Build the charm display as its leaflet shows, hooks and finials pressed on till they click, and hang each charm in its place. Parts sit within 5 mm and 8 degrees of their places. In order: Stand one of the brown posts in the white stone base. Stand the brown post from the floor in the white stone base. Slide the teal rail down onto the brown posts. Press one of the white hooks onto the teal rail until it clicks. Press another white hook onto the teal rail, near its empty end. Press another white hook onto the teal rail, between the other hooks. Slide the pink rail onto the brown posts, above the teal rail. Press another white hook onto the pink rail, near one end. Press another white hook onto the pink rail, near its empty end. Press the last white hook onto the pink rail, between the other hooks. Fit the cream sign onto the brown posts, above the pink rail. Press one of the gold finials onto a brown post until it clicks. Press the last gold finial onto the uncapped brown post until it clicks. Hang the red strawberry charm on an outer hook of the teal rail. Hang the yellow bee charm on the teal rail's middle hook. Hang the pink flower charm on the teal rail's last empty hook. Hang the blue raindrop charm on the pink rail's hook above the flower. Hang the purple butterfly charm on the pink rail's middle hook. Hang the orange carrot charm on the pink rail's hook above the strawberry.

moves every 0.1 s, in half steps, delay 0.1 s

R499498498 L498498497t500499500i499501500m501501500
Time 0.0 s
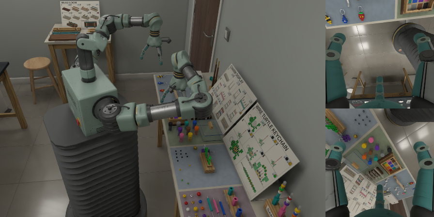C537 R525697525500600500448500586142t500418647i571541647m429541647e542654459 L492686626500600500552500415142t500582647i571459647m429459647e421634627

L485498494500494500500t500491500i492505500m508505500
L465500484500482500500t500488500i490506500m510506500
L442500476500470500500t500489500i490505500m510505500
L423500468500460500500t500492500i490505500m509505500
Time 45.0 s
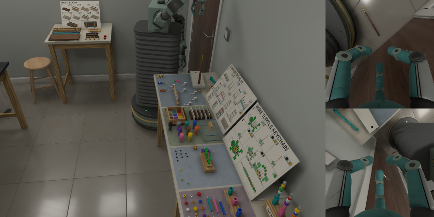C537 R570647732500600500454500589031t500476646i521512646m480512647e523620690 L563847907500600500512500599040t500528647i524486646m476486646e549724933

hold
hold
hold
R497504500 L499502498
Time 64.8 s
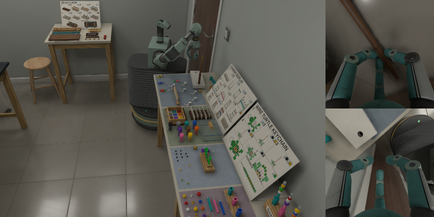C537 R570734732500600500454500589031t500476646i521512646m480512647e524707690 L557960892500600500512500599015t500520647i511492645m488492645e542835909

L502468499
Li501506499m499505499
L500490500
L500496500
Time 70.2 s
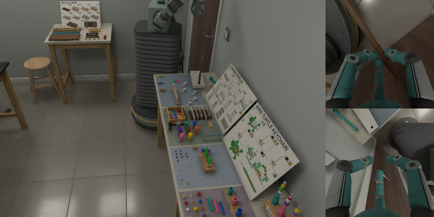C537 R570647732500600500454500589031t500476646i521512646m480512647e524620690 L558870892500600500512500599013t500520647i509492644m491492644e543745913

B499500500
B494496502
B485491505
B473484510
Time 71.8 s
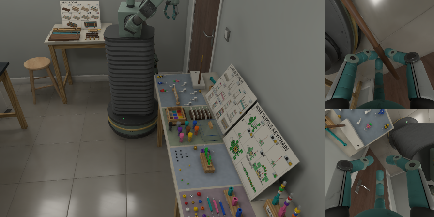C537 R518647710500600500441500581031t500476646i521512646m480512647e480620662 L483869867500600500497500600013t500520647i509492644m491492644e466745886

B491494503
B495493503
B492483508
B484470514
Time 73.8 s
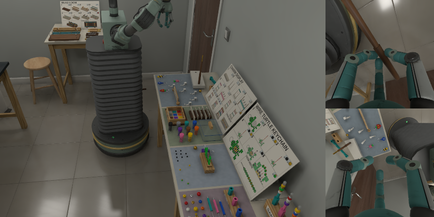C537 R509647665500600499427500568031t500476646i521512646m480512647e478620610 L444870811500600499478501598013t500520647i509492644m491492644e424745828

B496440521
B496435523
B495432524
B496432524
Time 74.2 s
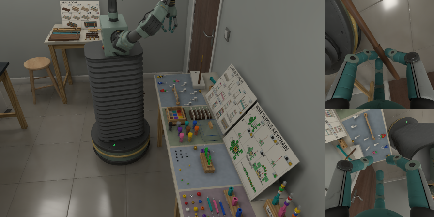C537 R517647643500600500422500563031t500476646i521512646m480512647e491620586 L442870785500600500472500596013t500520647i509492644m491492644e420745799

B496433524
B496436523
B496441521
B496449518
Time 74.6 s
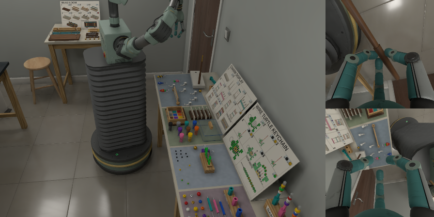C537 R526647623500600500418500558031t500476646i521512646m480512647e503620566 L442869761500600500465500594013t500520647i509492644m491492644e419745774

B497458515
B497468511
B498479507
B499490504
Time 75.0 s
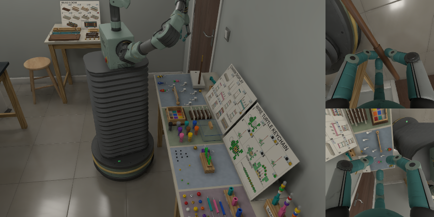C537 R531647613500600500417500555031t500476646i521512646m480512647e510620556 L443869748500600500462500593013t500520647i509492644m491492644e419745760

hold
hold
hold
hold
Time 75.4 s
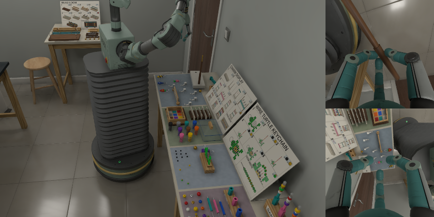C537 R531647615500600500416500555031t500476646i521512646m480512647e511620555 L442870748500600500462500593013t500520647i509492644m491492644e419745759

hold
L509472518
L519448538
L531420562
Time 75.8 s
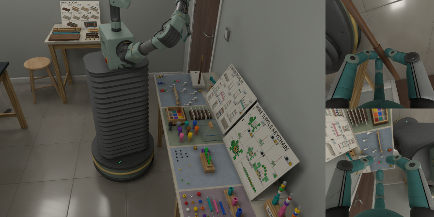C537 R531647613500600500416500555031t500476646i521512646m480512647e511620555 L443868749500600500462500593013t500520647i509492644m491492644e419745760

L538408567
L539404568500508500500e511422574
R497498500 L537408562500516500500e516422568
L534416555500530500500
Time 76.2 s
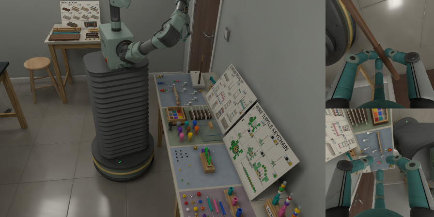C537 R531647614500600500416500555031t500476646i521512646m480512647e511620555 L450851762500600500465500594013t500520647i509493644m491492644e420730775

L530422547500538500500
L527428542498544497500
L524430539497546492500
L525432536493546488500
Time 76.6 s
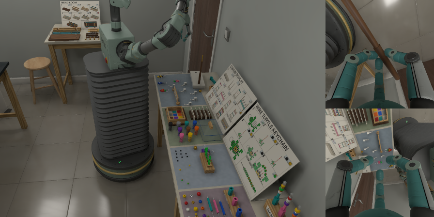C537 R531647614500600500416500555031t500476646i521512646m480512647e511620555 L455841769501600500485500599013t500520647i509493644m491492644e421722782

L526432535494544485500
L525432534494544482500
L526430531494544482500e492440529
L523430528496544481500e492440526
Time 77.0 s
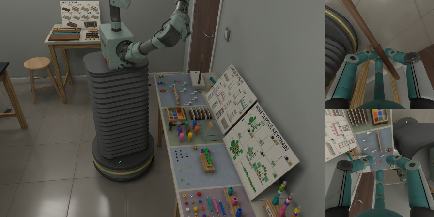C537 R531647614500600500416500555031t500476646i521512646m480512647e511620555 L460828776511599494514504599013t500520647i509493644m491492644e418709789

L528430527498544481500
L526430525498542481500
L528430521500544480500
L529428518499542478500
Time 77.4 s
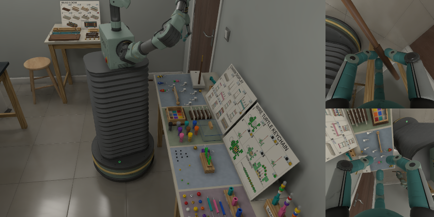C537 R531647614500600500416500555031t500476646i521512646m480512647e511620555 L464818780518598490536503593013t500520647i509493644m491492644e416702792

L529428516500544477500
L530428513500542477500
L530428510503542478500
L532428506505542476500
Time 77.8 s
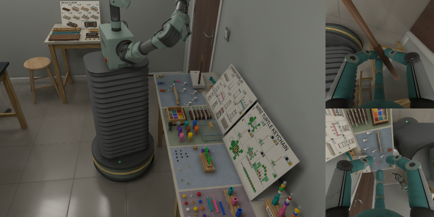C537 R531647614500600500416500555031t500476646i521512646m480512647e511620555 L470805783529594484560495580013t500520647i509493644m491492644e411692794

L534428505505542476500
L534428502506542475500
L534428499506540475500
L535428496508540474500
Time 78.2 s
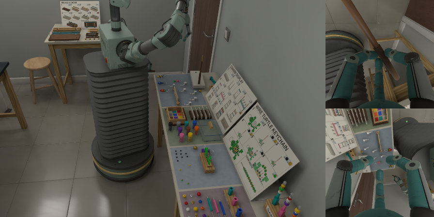C537 R531647614500600500416500555031t500476646i521512646m480512647e511620555 L476793784537591480576483563013t500520647i509493644m491492644e406687795

L537430492508540474500
L536432491510540473500
L539432488510540473500
L539432486511538472500
